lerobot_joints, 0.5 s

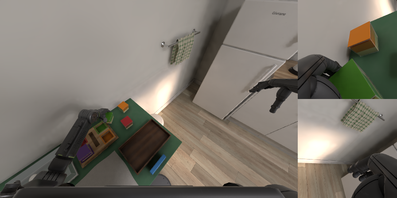R joints -63 75 90 126 86 -80 21, 375 -428 438, 0 0 -100, 100 0 0, 81, tips 13 -10 103, 18 89 104, 3 90 105, -11 90 102, -24 88 86. L joints 5 31 -8 96 27 -59 6, 510 306 81, 0 0 -100, -100 8 0, 61, tips 13 -4 105, 18 -77 106, 3 -77 106, -11 -76 102, -23 -77 91. Torso joints 853. Base. Head 0 49. Camera 131 -1 721, 66 0 -75, 0 -100 0
{"right_j1.pos": -63.0, "right_j2.pos": 74.6, "right_j3.pos": 89.6, "right_j4.pos": 125.7, "right_j5.pos": 86.3, "right_j6.pos": -80.3, "right_j7.pos": 20.7, "right_grip.pos": 100, "right_thumb_x.pos": 12.5, "right_thumb_y.pos": -10.3, "right_thumb_z.pos": 103.3, "right_index_x.pos": 17.8, "right_index_y.pos": 89.0, "right_index_z.pos": 104.3, "right_middle_x.pos": 3.3, "right_middle_y.pos": 89.6, "right_middle_z.pos": 105.3, "right_ring_x.pos": -10.6, "right_ring_y.pos": 89.9, "right_ring_z.pos": 102.2, "right_little_x.pos": -23.7, "right_little_y.pos": 87.8, "right_little_z.pos": 85.8, "left_j1.pos": 5.1, "left_j2.pos": 30.7, "left_j3.pos": -8.0, "left_j4.pos": 96.3, "left_j5.pos": 27.3, "left_j6.pos": -59.4, "left_j7.pos": 6.2, "left_grip.pos": 76, "left_thumb_x.pos": 12.6, "left_thumb_y.pos": -3.7, "left_thumb_z.pos": 104.9, "left_index_x.pos": 17.7, "left_index_y.pos": -77.5, "left_index_z.pos": 106.1, "left_middle_x.pos": 3.3, "left_middle_y.pos": -76.9, "left_middle_z.pos": 105.5, "left_ring_x.pos": -10.5, "left_ring_y.pos": -75.8, "left_ring_z.pos": 102.2, "left_little_x.pos": -23.4, "left_little_y.pos": -77.3, "left_little_z.pos": 90.9, "t1.pos": 853.2, "forward.pos": 0.0, "left.pos": 0.0, "turn_left.pos": 0.0, "pan.pos": -0.1, "tilt.pos": 48.7}

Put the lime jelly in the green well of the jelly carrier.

{"right_j1.pos": -63.1, "right_j2.pos": 74.6, "right_j3.pos": 89.6, "right_j4.pos": 125.7, "right_j5.pos": 86.3, "right_j6.pos": -80.2, "right_j7.pos": 20.7, "right_grip.pos": 100, "right_thumb_x.pos": 12.5, "right_thumb_y.pos": -10.3, "right_thumb_z.pos": 103.3, "right_index_x.pos": 17.8, "right_index_y.pos": 89.0, "right_index_z.pos": 104.3, "right_middle_x.pos": 3.3, "right_middle_y.pos": 89.6, "right_middle_z.pos": 105.3, "right_ring_x.pos": -10.6, "right_ring_y.pos": 89.9, "right_ring_z.pos": 102.2, "right_little_x.pos": -23.7, "right_little_y.pos": 87.8, "right_little_z.pos": 85.8, "left_j1.pos": 1.7, "left_j2.pos": 44.9, "left_j3.pos": -8.8, "left_j4.pos": 93.7, "left_j5.pos": 59.0, "left_j6.pos": -53.6, "left_j7.pos": -24.7, "left_grip.pos": 56, "left_thumb_x.pos": 12.7, "left_thumb_y.pos": -10.9, "left_thumb_z.pos": 105.6, "left_index_x.pos": 17.6, "left_index_y.pos": -73.3, "left_index_z.pos": 106.7, "left_middle_x.pos": 3.3, "left_middle_y.pos": -77.0, "left_middle_z.pos": 105.5, "left_ring_x.pos": -10.4, "left_ring_y.pos": -72.8, "left_ring_z.pos": 102.2, "left_little_x.pos": -23.7, "left_little_y.pos": -78.1, "left_little_z.pos": 91.2, "t1.pos": 853.3, "forward.pos": -0.1, "left.pos": -0.1, "turn_left.pos": 0.0, "pan.pos": -0.1, "tilt.pos": 48.7}
